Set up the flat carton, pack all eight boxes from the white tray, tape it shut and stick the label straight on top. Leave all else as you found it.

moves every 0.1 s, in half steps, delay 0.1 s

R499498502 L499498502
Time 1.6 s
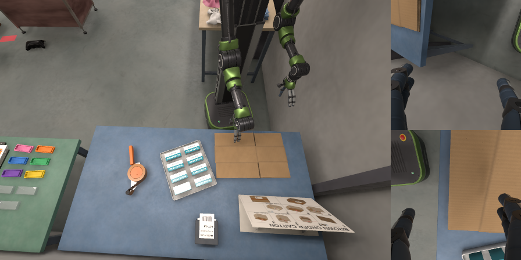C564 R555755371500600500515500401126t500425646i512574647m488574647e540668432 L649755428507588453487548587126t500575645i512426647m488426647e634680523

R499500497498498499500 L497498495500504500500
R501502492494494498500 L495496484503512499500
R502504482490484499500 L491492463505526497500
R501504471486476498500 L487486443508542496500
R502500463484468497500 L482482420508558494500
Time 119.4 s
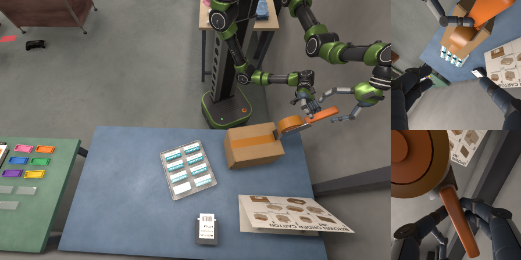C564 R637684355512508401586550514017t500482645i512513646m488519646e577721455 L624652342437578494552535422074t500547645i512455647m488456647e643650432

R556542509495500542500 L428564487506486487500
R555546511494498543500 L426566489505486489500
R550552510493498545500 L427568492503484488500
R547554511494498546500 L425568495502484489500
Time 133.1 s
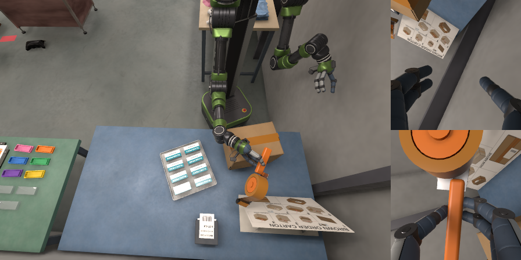C564 R571709305577532445484593532016t500482645i512518647m488514645e529719428 L666687396505542410591536522074t500547646i512455646m488456647e640730489

R475502506533492471500 L524504525
R483500504522494481500 L519502519497496501500
R492498505509498489500 L511502512497498501500
hold
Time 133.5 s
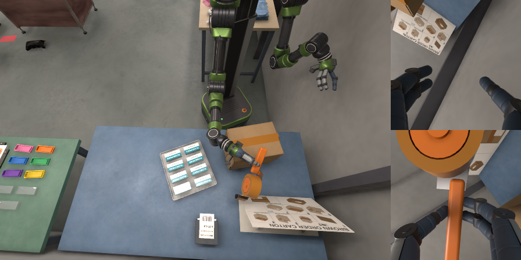C564 R567710306584528454496588547016t500482645i512518647m488514645e527717426 L670688399508540409590537524074t500547646i512455646m488456647e641731492

R500496504498500499500
hold
hold
hold
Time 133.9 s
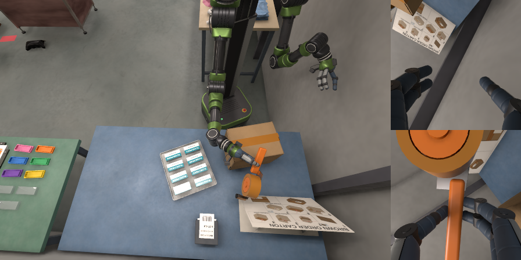C564 R567710306585528454497588548016t500483645i512518647m488514645e527717426 L670688399508540409590537524074t500547646i512455646m488456647e641731493

B499497500
B496491500
B493483500
B491476500
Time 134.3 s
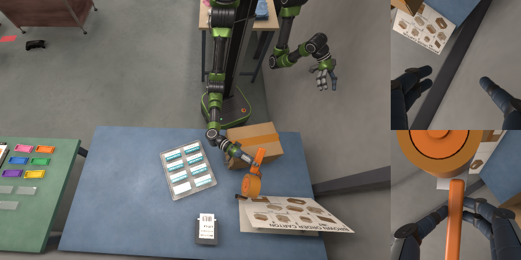C564 R564710306584528454497588548016t500483645i512518647m488514645e524717426 L667688400508540409590537524074t500547646i512455646m488456647e637731493

B489470500
B486464499
B483458499
Rm500489497 B481453500
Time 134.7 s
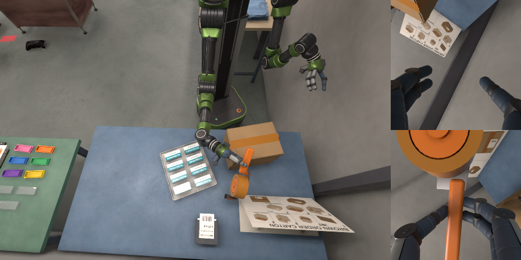C564 R548710305584528454497588548016t500483645i512518647m488514645e508717426 L651688399508540409590537524074t500547646i512455646m488456647e621731492

B480448500
B478444499
B476440499
B475436499
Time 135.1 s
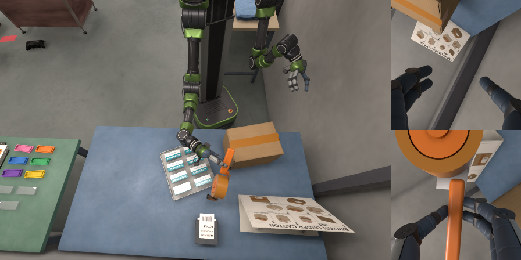C564 R522710305584528454497588548016t500483645i512518647m488515646e483717425 L626688398508540409590537524074t500547646i512455646m488456647e596731492

B474434500
B473432500
B472431499
B472430499
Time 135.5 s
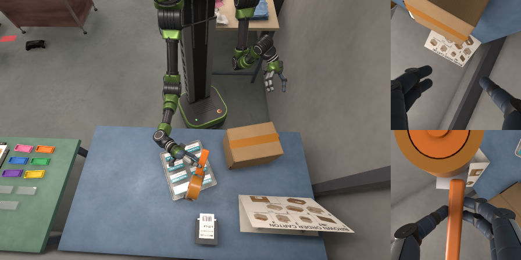C564 R491710304584528454497588548016t500483645i512518647m488515646e452717425 L595688398508540409590537524074t500547646i512455646m488456647e566731491

B473430499
B473431499
B474433499
B474435500
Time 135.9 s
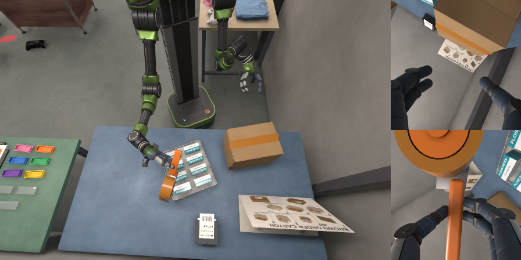C564 R459710304584528454497588548016t500483645i512518647m488515646e421717424 L563688397507540409590537524074t500547646i512455646m488456647e535731491

B476438500
B477442500
B479446499
B480450499
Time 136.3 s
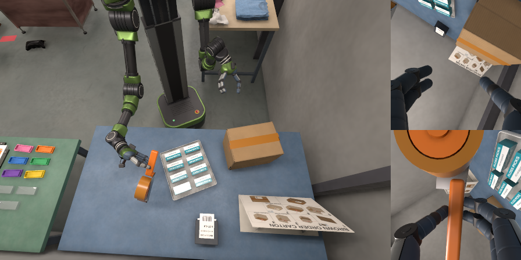C564 R432710304584528454497588548016t500483645i512518647m488515646e394717424 L536688397507540409590537523074t500547646i512455646m488456647e508731490

B482455499
B485461500
B487468500
B490474500
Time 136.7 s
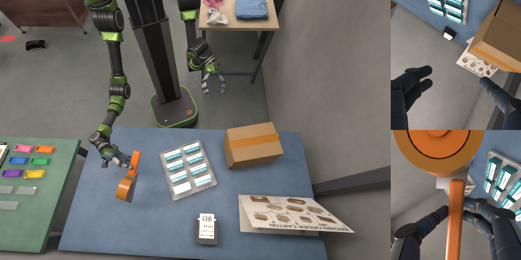C564 R414710303584528454498588548016t500483645i512518647m488515646e376717424 L517688396507540409590537523074t500547646i512455646m488456647e490731490

B492480500
B495487500
hold
hold
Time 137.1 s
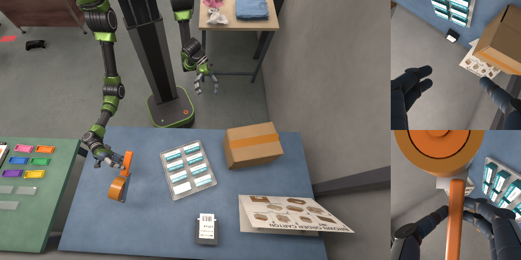C564 R407710303584528454498588548016t500483645i512518647m488515646e369717424 L511688396507540409590537523074t500547646i512455646m488456647e483731490

hold
hold
hold
Ri500476489 L495496504
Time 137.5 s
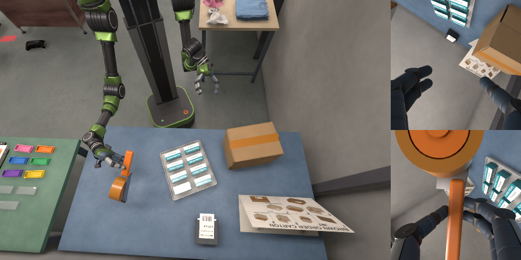C564 R408710303584528454497588548016t500483645i512518647m488515646e369717424 L512688396507540409590537523074t500547646i512455646m488456647e484731490

hold
hold
hold
R495504504500500500500
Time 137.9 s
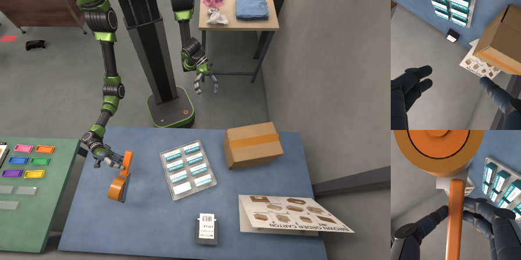C564 R408710303584528454497588548016t500483645i512518647m488515646e369717424 L512688396507540409590537523074t500547646i512455646m488456647e484731490

R486514503503498499500
R473534502509496496500
R463548503513496494500
R458560503516496493500
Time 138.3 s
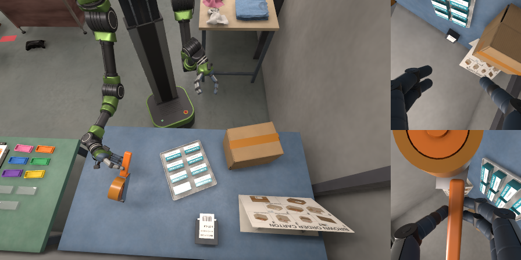C564 R404716303585529457498585553016t500483645i512518647m488515646e367716423 L512688396507540409590537523074t500547646i512455646m488456647e484731490

R457560504516496493500
R465548504513496494500
R474532505509496496500
R485516505
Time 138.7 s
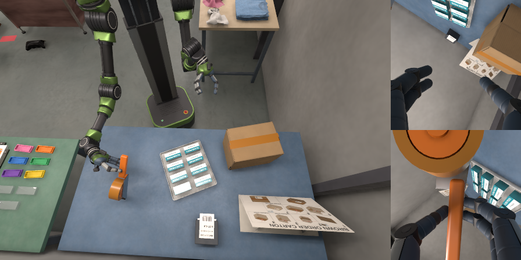C564 R398726303588529462501579561016t500483645i512518647m488515646e364714421 L512688396507540409590537523074t500547646i512455646m488456647e484731490

hold
hold
hold
R502500504
